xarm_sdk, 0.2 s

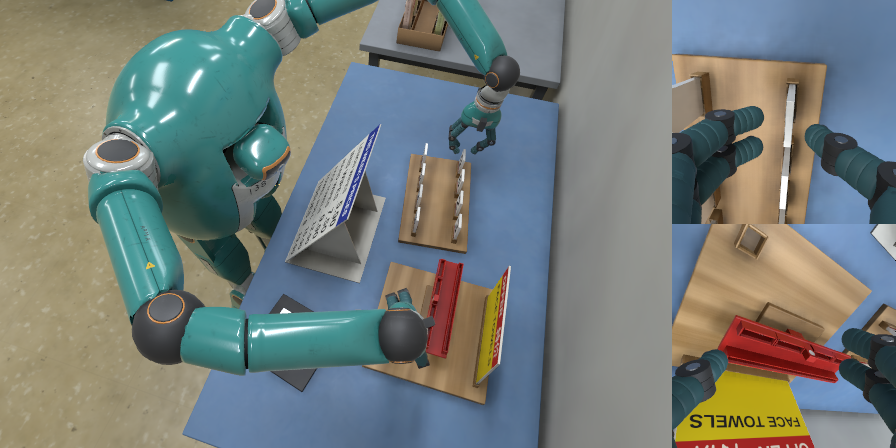R 572 -165 170, 2 43 -90, -73 63 28, 77, tips 0 -48 146, 12 47 147, -12 46 147. L 503 365 110, -7 -2 -100, 95 31 -7, 28, tips 0 23 145, 12 -22 147, -12 -22 147. Base. Camera 582 -469 959, -26 46 -85, 87 48 0
right.set_servo_cartesian([572.2, -164.7, 170.4, 162.9, 18.9, -136.6])
right.set_gripper_position(522)
right.move_thumb(0.0, -47.8, 145.6)
right.move_index(11.5, 46.8, 146.7)
right.move_middle(-11.5, 46.5, 146.8)
left.set_servo_cartesian([503.0, 364.6, 109.7, -176.0, -0.2, 107.9])
left.set_gripper_position(187)
left.move_thumb(0.0, 23.1, 145.4)
left.move_index(11.5, -21.7, 146.8)
left.move_middle(-11.5, -21.9, 146.6)
base.move(0.0, 0.0, 0.0)

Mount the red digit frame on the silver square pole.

right.set_servo_cartesian([586.0, -125.8, 160.9, 172.8, 16.0, -118.6])
right.set_gripper_position(524)
right.move_thumb(0.0, -47.7, 145.4)
right.move_index(11.5, 47.2, 146.7)
right.move_middle(-11.5, 46.5, 146.6)
left.set_servo_cartesian([502.9, 364.6, 109.8, -176.0, -0.2, 107.9])
left.set_gripper_position(191)
left.move_thumb(0.0, 23.9, 145.4)
left.move_index(11.5, -22.0, 147.2)
left.move_middle(-11.5, -21.9, 147.0)
